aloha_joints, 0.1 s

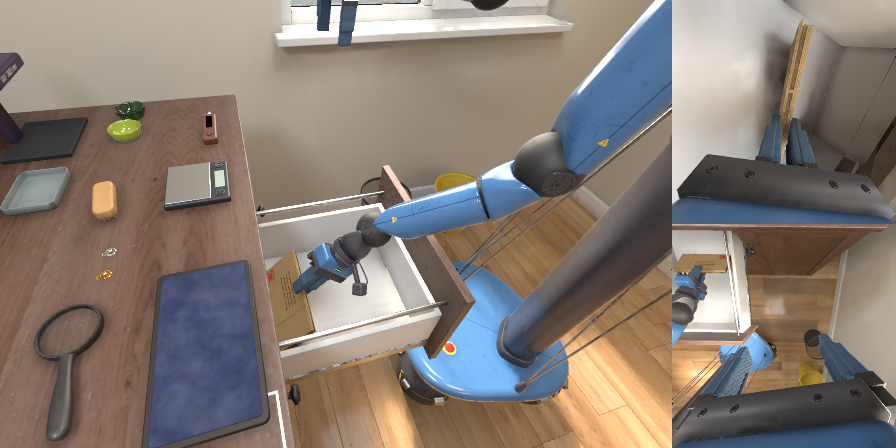R joints -25 51 66 2 -115 150, 635 54 1140, 4 5 -100, 83 -56 0, 94. L joints 18 6 50 -56 -24 -17, 493 427 723, 50 51 -70, 50 49 71, 13. Torso joints 781. Camera 253 755 1374, 30 -61 -73, -87 -48 4
[0.313, 0.104, 0.872, -0.969, -0.414, -0.302, 0.14, -0.442, 0.897, 1.158, 0.032, -2.000, 2.616, 1.00, 0.781]

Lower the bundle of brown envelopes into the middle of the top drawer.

[0.317, 0.107, 0.865, -0.962, -0.405, -0.305, 0.00, -0.442, 0.898, 1.156, 0.033, -1.999, 2.616, 1.00, 0.781]
